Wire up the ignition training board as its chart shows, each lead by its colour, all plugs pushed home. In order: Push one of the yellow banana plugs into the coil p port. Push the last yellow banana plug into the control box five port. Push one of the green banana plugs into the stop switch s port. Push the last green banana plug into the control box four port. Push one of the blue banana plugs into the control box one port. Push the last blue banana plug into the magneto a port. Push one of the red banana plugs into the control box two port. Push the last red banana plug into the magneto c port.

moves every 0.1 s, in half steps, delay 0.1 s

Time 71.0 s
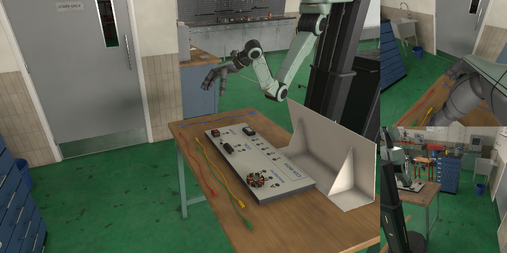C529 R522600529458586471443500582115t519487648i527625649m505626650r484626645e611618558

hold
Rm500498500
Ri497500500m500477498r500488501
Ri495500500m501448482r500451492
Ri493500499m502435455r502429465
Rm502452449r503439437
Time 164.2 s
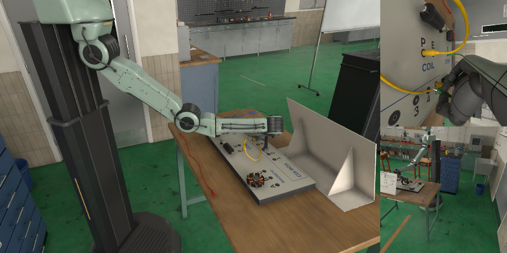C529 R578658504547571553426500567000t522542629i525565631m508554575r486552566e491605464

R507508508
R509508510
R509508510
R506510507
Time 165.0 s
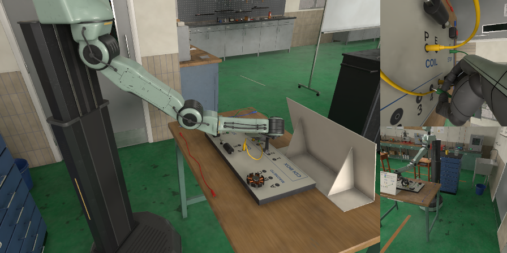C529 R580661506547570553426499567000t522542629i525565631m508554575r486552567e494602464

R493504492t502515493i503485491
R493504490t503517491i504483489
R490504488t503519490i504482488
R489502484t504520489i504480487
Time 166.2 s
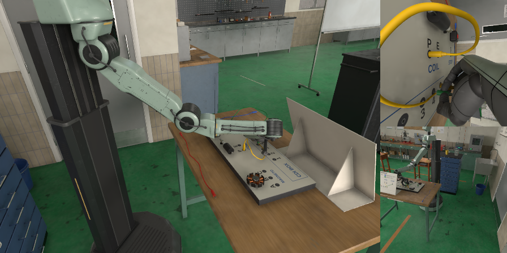C529 R577661503547570553426500567000t520543629i525566633m508554576r486552567e491605463

hold
hold
R501508496
R503514495
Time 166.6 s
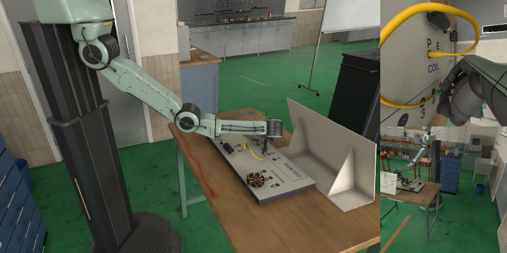C529 R577661503547570553426500567000t520543629i525566633m508554576r486552567e491605463

R501518496498500501500
R501518496
R501518498
hold
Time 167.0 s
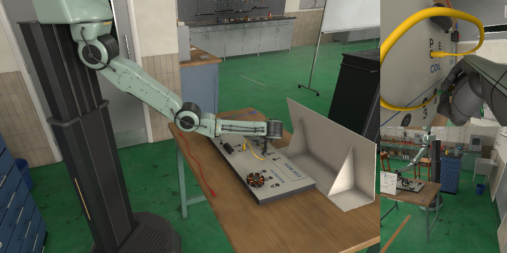C529 R577662503547570553426500567000t520543628i525567633m508554576r486552567e492604463

R501514498
hold
hold
R501506498
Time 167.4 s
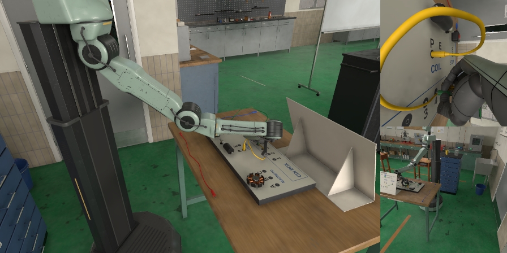C529 R577662503547570553426500567000t519543628i525567633m508554576r486552567e492604463

R501498498t505515493i503484489m500499503r500498503
R503492497498500501500t503505497i500496494m500498509r500497508
R504486499497500503500t502498500i499505497m500499508r500499508
R504482501497500503500t501497500i499506498m500499509r500498510
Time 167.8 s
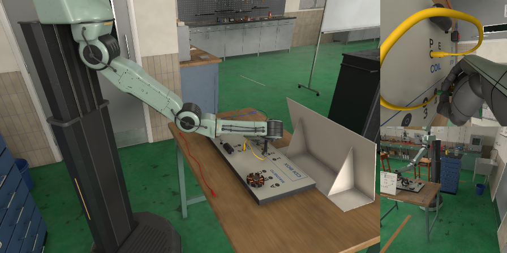C529 R578662503547571552426500567000t521543628i524568632m508552581r486549572e492604463

R504482501496500501500t500497500i499505499m500500506r500499507
R502486501497500503500m500499504r500499504
R502488501497500503500m500501503
R502492499i500499500
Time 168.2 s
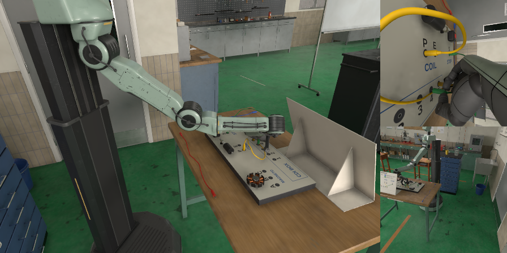C529 R578658503545574550426500567003t522541628i524573630m508552588r486548580e493603464

hold
Rm499500501
Rt500502500
Rt500505500i500496500
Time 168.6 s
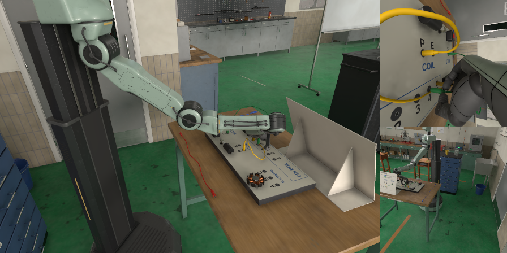C529 R578657503545574550426500567003t522540628i524572630m508553590r486549580e493603464

hold
Ri500495500m500500499
Rt500503500i500500501
Ri500501500
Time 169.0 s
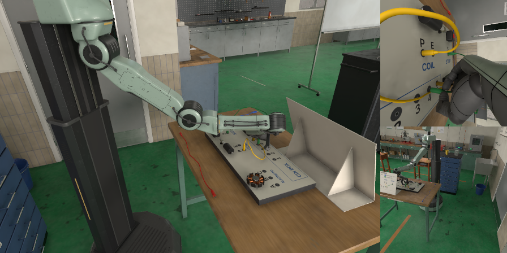C529 R578657503545574550426500567000t522545628i524569631m507552589r486549580e493603464

Rt500503500
Rt500503500
Rt501505497i501493497m500500499r500500498
Rt502511494i503486493m501500496r500500496
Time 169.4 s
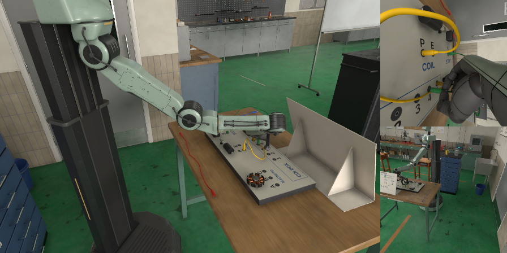C529 R579657503545574550426500567000t522547629i524571631m508552589r486549580e493603464

Rt503516489i504480489
Rt503516490i504482489m500500496r500500496
R502504499i503481489m500500496r500500497
R504510499t503517490m500500496r500500497
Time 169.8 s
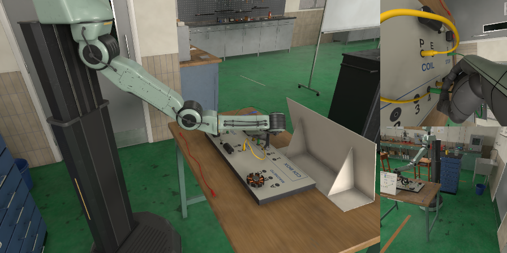C529 R578657503545574550426500567000t522547628i524569631m508552584r486549575e493602464

R504516499m500500496r500501497
R503522497
R504528499i504483491m500500496r500501497
R504534501t504516490i503485492r500501497
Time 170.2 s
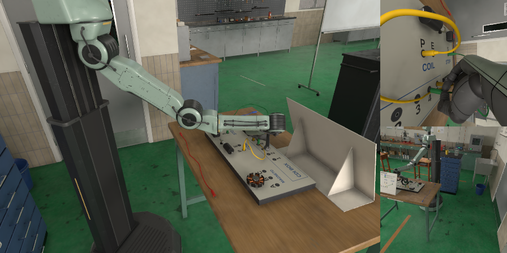C529 R578658502545574550426500567000t521547628i525567629m508552580r486550572e494601464

R502536501
R502536501t504517490i503484492m500501498r500501498
hold
hold
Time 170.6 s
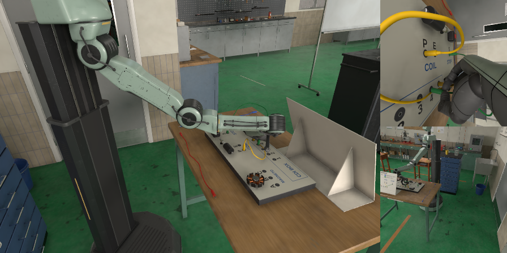C529 R578659502545574550426500567000t519547627i525568628m508553577r486551569e494601463

hold
Ri502483492r500501499
R503522503
R501506502
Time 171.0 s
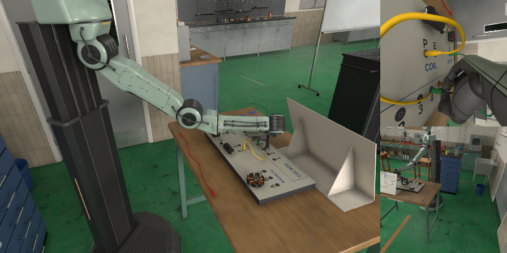C529 R578659502545574550426501567000t520547628i526568628m508553576r486552568e494602464

R501498502t505515491i501485493m500500501r500500501
R505500503t504507496i500493497m500499506r500498505
R506502505t502496499i498502500m500501509r500499507
R505502503t501492501i497506502m500499512r500497510
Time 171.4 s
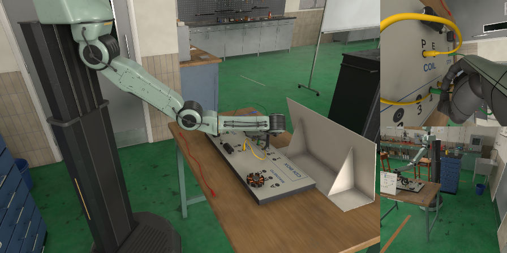C529 R578658502545574550426500567000t521547628i526567629m508553581r486550572e493603464

Rt501491501i498508502r500498508
R504502501t500494501i497507502
Rt500498500i498503500m500500502
Rt500501500i499500500
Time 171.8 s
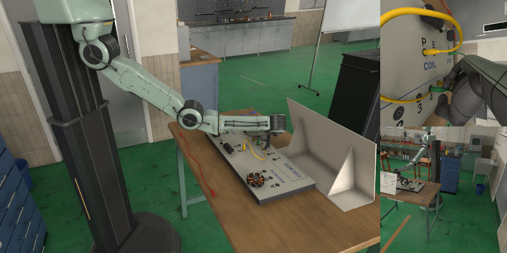C529 R579658503545574550426500567006t522538629i524575631m508552589r486548580e494602464

Rt500505500i501495500
Rt500506500
Ri501494500
R500502500i500494500
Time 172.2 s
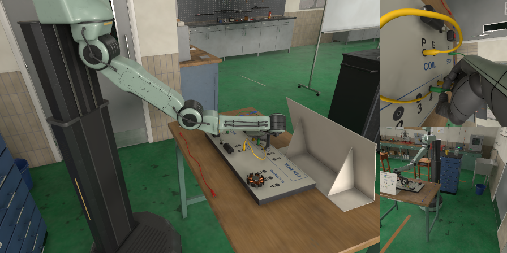C529 R579658503545574550426500567000t522544629i524571631m508552590r486548580e494602464

Rt500502500i500500499
Rt500502500
Rt500503500i500501499
Rt500504500
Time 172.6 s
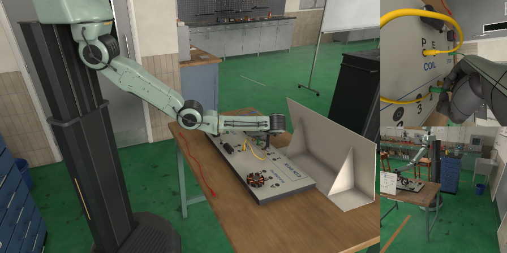C529 R579658503545574550426500567000t522546629i524571631m508552590r486548580e494602464

Rt500504500
Rt501502499i501497499
Rt502509495i502489495m500500497r500500497
Rt503515490i504483490m500499496r500500496
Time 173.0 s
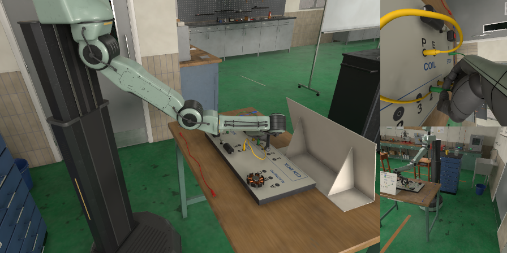C529 R579658503545574550426500567000t522548629i524571631m508552589r486548579e494602464

Rt503518488i504481489
Rm500500496r500500496
R500502500m500500496
Rt502515491i503484491m500500496r500500497
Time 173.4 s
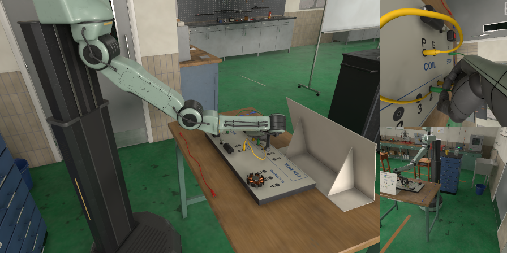C529 R579658503545574550426500567000t522548629i524570631m508552584r486548574e494602464

R500506500t502511493i503488493m500500496r500501497
R500510500t502513492i503486492m500500496r500501497
R501516498t503515491i503484491m500500496r500501497
R499520498t503516490i503483490m500500497r500501497
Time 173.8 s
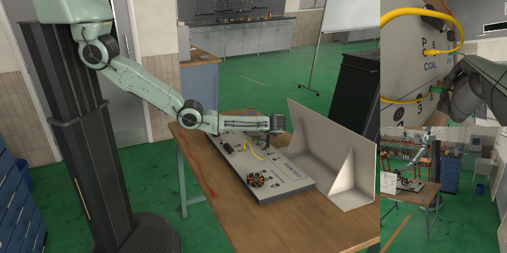C529 R579659503545574550426500567000t521548628i524570631m508552579r486549571e494601464

R499522498t504518489i504481489m500501498
R499522498m500501498r500501498
R499524496m500502498r500502499
hold
